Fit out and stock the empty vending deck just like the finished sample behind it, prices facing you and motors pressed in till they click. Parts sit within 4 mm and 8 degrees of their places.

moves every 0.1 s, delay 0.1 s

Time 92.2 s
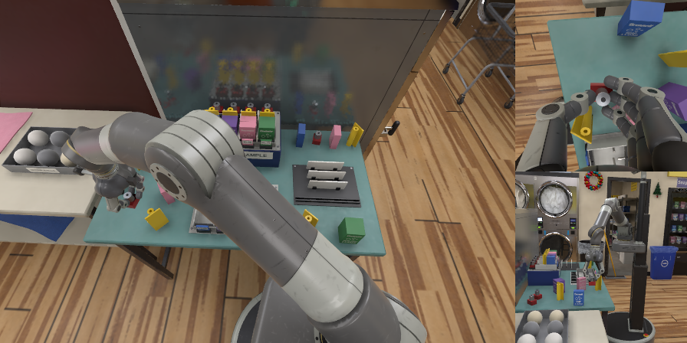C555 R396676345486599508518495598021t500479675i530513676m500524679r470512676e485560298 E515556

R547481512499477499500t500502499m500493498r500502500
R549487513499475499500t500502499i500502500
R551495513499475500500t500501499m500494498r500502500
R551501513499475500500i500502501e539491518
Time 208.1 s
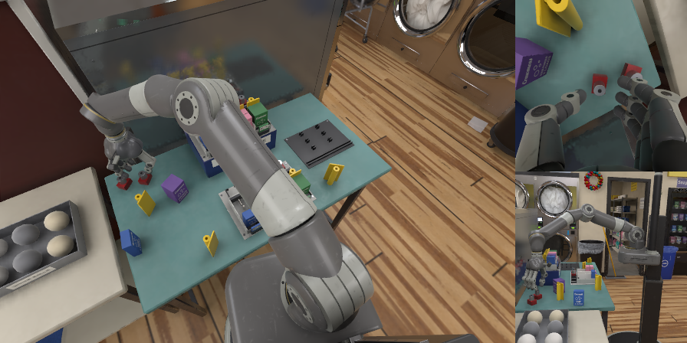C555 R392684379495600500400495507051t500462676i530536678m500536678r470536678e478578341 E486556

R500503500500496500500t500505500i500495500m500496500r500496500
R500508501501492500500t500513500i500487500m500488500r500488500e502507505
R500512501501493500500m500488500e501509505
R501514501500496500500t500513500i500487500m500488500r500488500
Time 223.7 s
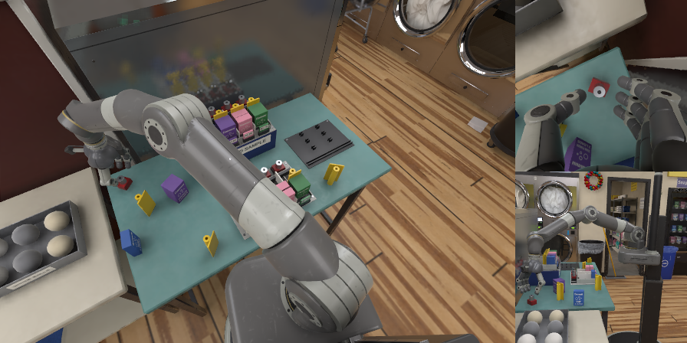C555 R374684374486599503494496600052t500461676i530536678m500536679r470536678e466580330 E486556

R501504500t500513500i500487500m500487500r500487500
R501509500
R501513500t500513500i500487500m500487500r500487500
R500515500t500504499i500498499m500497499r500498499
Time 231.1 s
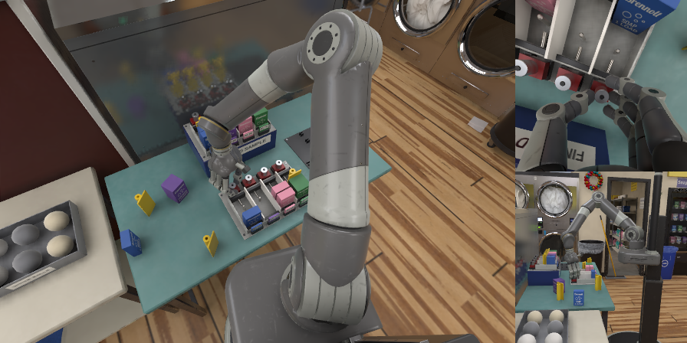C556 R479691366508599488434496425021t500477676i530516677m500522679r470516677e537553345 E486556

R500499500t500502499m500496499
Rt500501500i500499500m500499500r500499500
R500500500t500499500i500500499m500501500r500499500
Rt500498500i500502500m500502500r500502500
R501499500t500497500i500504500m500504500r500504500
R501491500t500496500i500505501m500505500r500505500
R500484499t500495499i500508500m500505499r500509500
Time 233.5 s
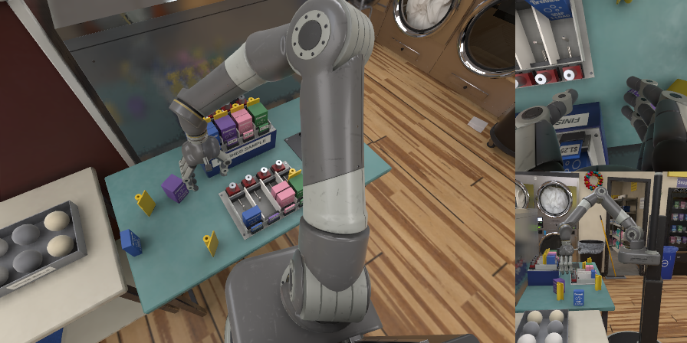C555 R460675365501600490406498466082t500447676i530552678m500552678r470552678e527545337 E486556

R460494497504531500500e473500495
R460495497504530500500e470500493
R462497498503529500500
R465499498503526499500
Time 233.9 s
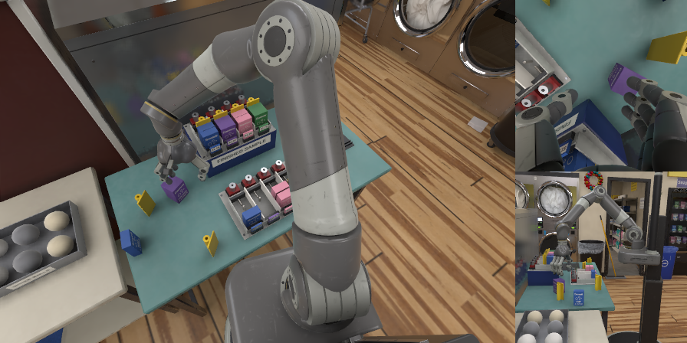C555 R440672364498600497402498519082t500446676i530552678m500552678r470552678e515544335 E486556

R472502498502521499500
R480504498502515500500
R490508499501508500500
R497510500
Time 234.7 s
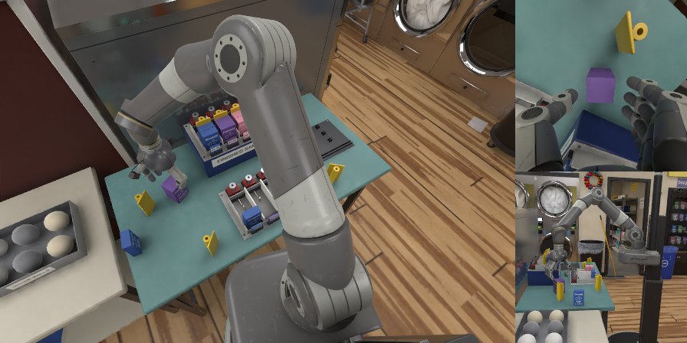C555 R426676363499600501415499552082t500446676i530552678m500552678r470552678e501548333 E486556

hold
hold
R500503500500499500500t500504500i500496500m500496500r500496500
R500507500t500512500i500488500m500488500r500488500
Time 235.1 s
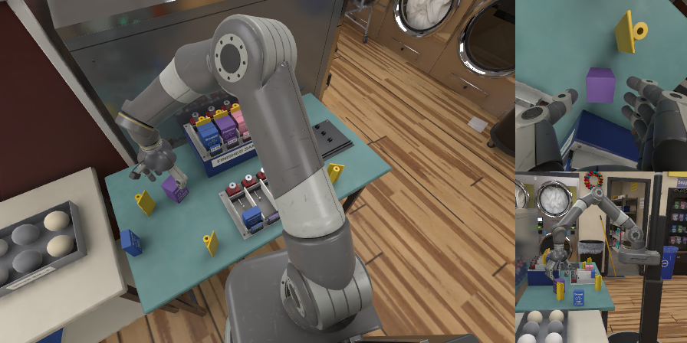C555 R427676363498600501415498552082t500446676i530552678m500552678r470552678e501548333 E486556

R500511501
R501512501t500512500i500488500m500488500r500488500
R501512500t500502500i500499500m500499500r500499500
R500510499t500509498i500495499m500495499r500495499
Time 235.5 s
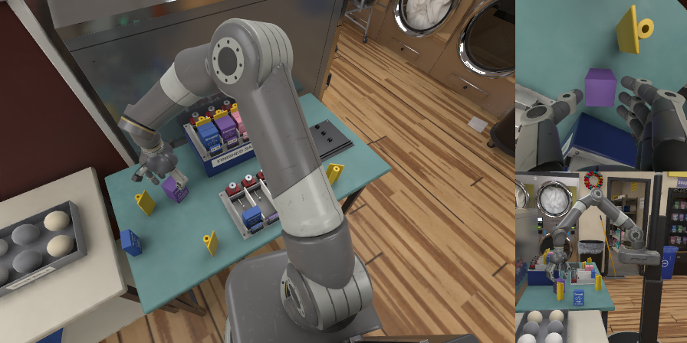C555 R427681363499600501414498551061t500457676i530541678m500541678r470541679e500550335 E486556

R500507500t500502500i500499500m500499500r500499500
R500504500t500509498i500494499m500494499r500494499
Rt500515497i500492499m500491499r500491499
Rt500521495i500489498m500488498r500488498
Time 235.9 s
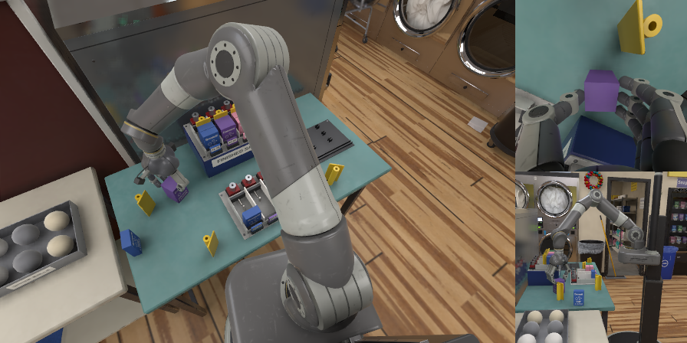C555 R427684363498600501414498551054t500460675i530538678m500538678r470538678e499552336 E486556

Rr500490498
Rt500520495i500489498m500489498r500489498
R500499500t500517496i500491498m500490498r500490498
R500492500t500515496r500491498
R501484500t500515497i500492499m500491499
R506480499t500514497r500492499
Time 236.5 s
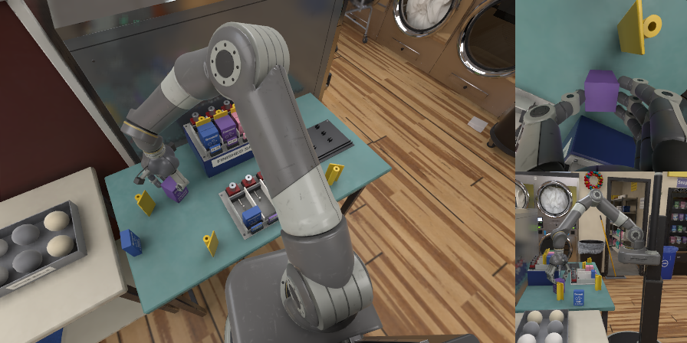C556 R427683363499600501414498551051t500462675i530536678m500536678r470536678e500551335 E486556

R513481497500502500500m500492499
R524484495499504500500t500513497
R534485493499506500500i500493498
R543485492500507500500t500512497m500493498r500493498e530476484
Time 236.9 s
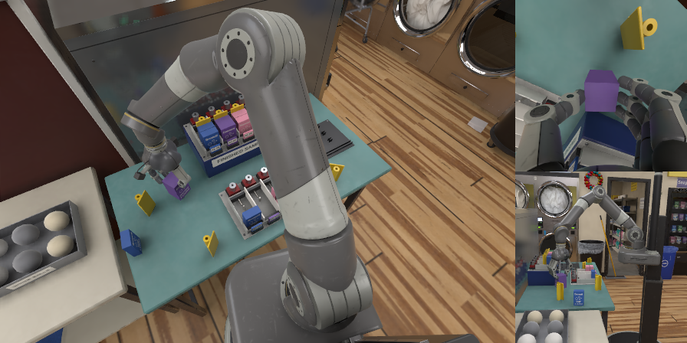C555 R433675362498600501416498554051t500462675i530536678m500536678r470536678e506544331 E486556

R548484491500508500500t500512498i500494499
R551485490500509500500
R551485489500509500500
R551485490499509499500
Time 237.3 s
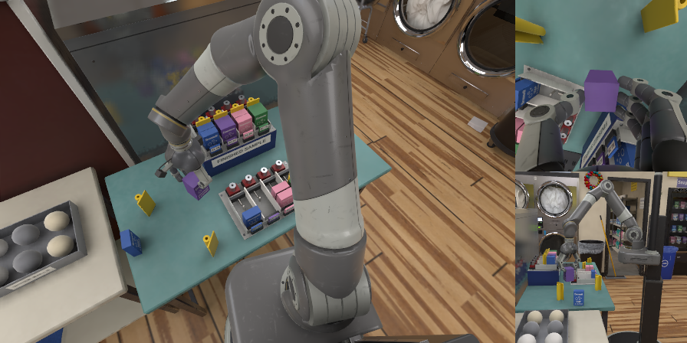C555 R453668358497600502423497564051t500462676i530536678m500536678r470536678e519533321 E486556

R551484490499509499500
R551485490499509500500
R551485490499509500500
R551485490500508499500
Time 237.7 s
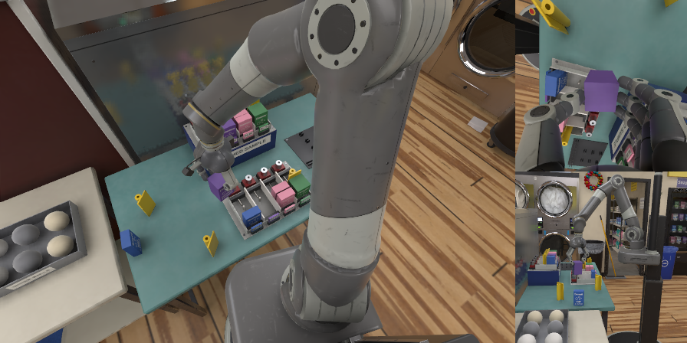C555 R476662353497600502433497574051t500461676i530536678m500536678r470536678e530523305 E486556

R550487490500508499500
R547491490499508499500
R544496492499508499500
R536505494499507500500
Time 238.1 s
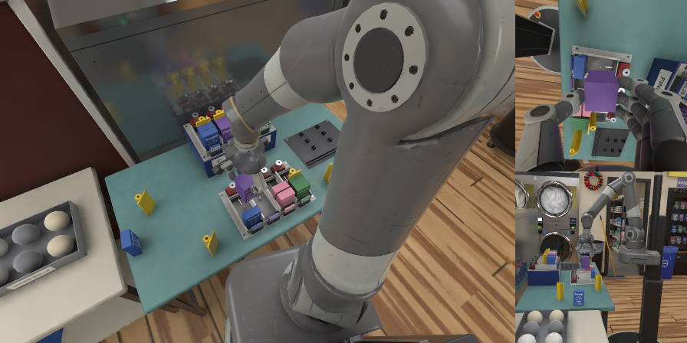C555 R497656349498600503442496582051t500461676i530536678m500536678r470536678e532517286 E486556

R527513495500505500500
R517519497
R507521498500501499500
R502519500
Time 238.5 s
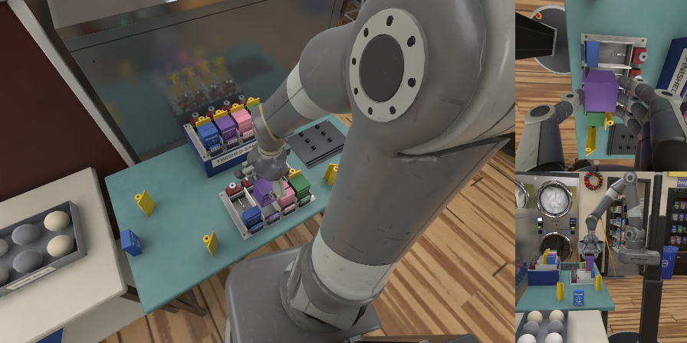C555 R510661347497600503449496586051t500461676i530536678m500536678r470536678e533517284 E486556

R500515500
R500508499
R500503499
hold
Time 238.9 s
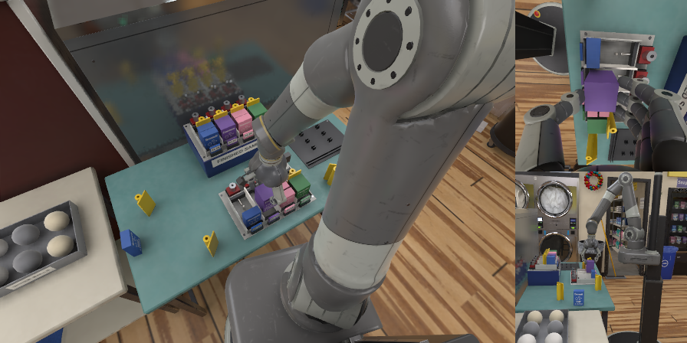C556 R510668346498600503449497586051t500461676i530536678m500536678r470536678e535519292 E486556

hold
hold
R500502501499500499500
R501504501498499499500
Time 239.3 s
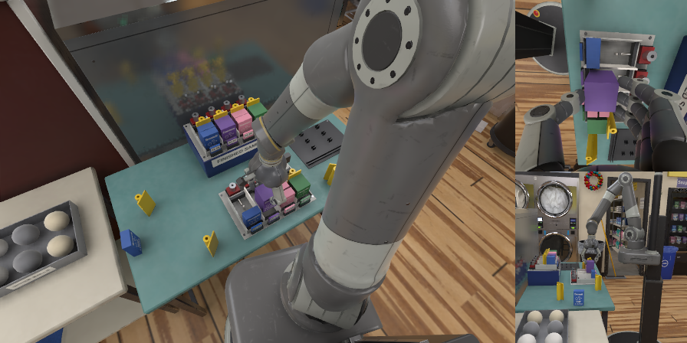C555 R510668346498600503449497586051t500461676i530536678m500536678r470536678e535519292 E486556

R501508501
R501512499
R500516498
R500518499
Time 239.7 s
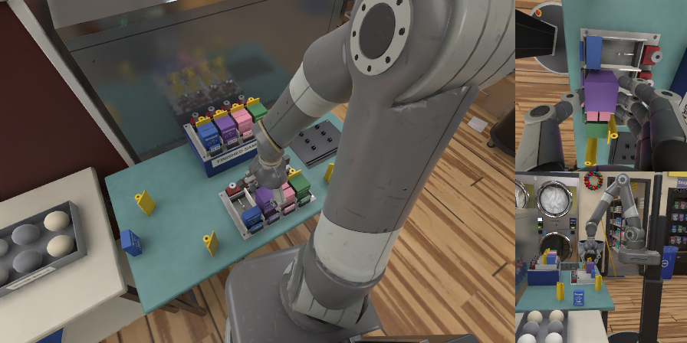C555 R511673346499600501448499586051t500461676i530536678m500536678r470536678e536520298 E486556

R500518499e504508521
R500516499e503508519
R501513500e499506514
R500509500
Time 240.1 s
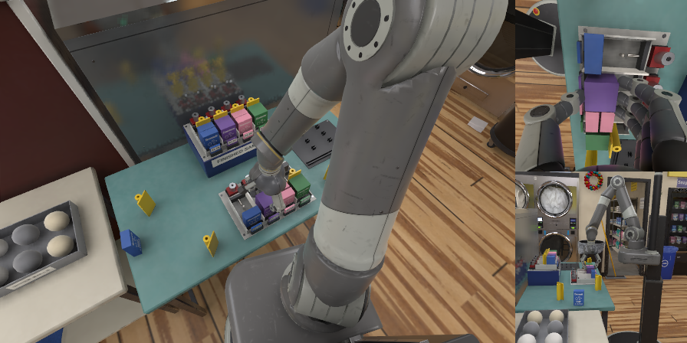C555 R511681346499600501449499586051t500461676i530536678m500536678r470536678e538524307 E486556

R500505499
R500502500
hold
hold
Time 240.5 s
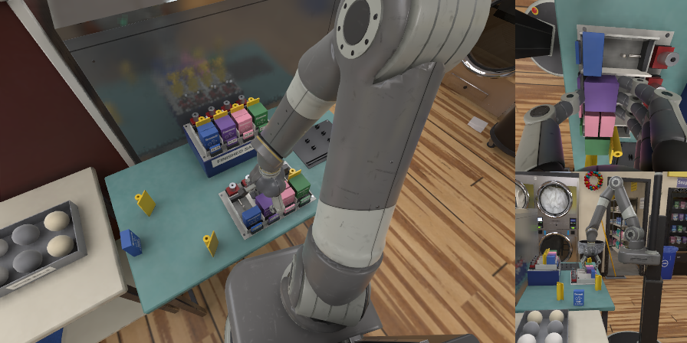C555 R511683346499600501448499586051t500462676i530536678m500536678r470536678e537525310 E486556

R500501500t500507499i500497500m500497500r500497500
R500502500t500501500i500499500m500499500r500499500
Rt500498500i500502500m500502500r500502500
R500500500t500497500i500503500m500503500r500503500
R501492500t500496500i500504500m500504500r500504500
R500483500t500495500i500505500m500505500r500505500
R500478499
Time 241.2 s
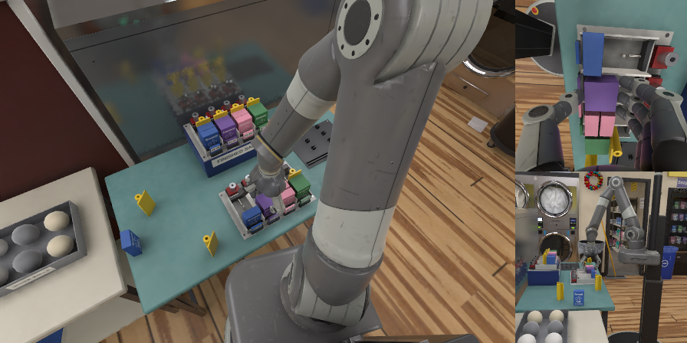C556 R511682346499600501448499586057t500459676i530539678m500539678r470539678e537524308 E486556

R498477499
R491483497499497500500t500499500
R482490495499493500500
R472495492500489500500
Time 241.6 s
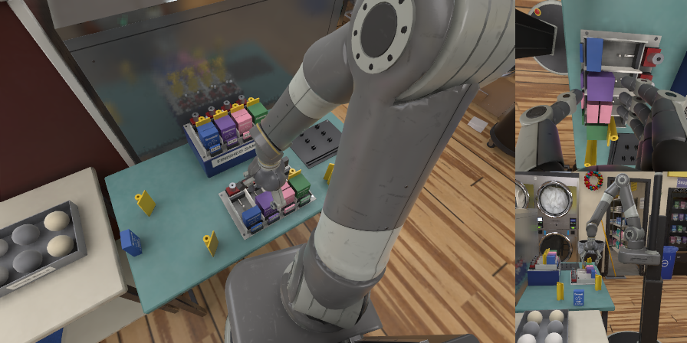C555 R510673346499600502448498585064t500455676i530543678m500543678r470542678e537521298 E486556

R464496489500486501500
R458498487500484501500
R454500486500483501500
R452500485500482501500
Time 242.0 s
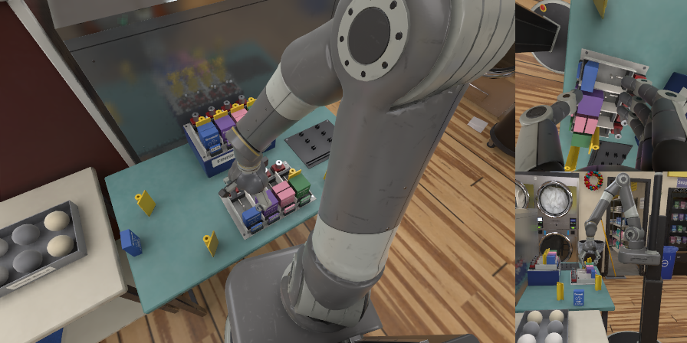C555 R497671342499600501433498575064t500455676i530543678m500543678r470543678e533520298 E486556

R452500485500482501500
R453500485500482501500
R452500486500482501500e485509519
R452500486500482501500e484510519
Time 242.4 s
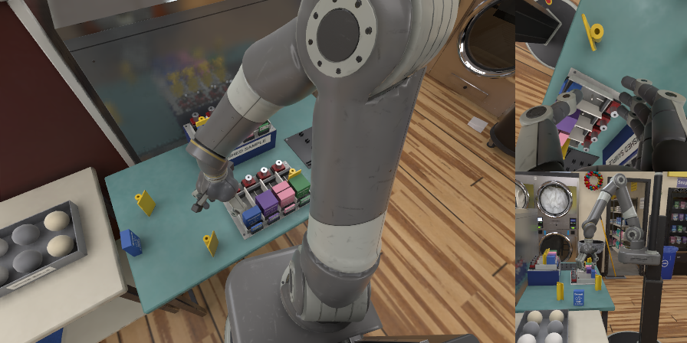C555 R473671334498600501414498551064t500455676i530543678m500543678r470543678e526523304 E486556

R453500485500482501500e481511518
R453500485500482501500e479511517
R452500485500482501500e477513517
R452500486500483501500e476514516
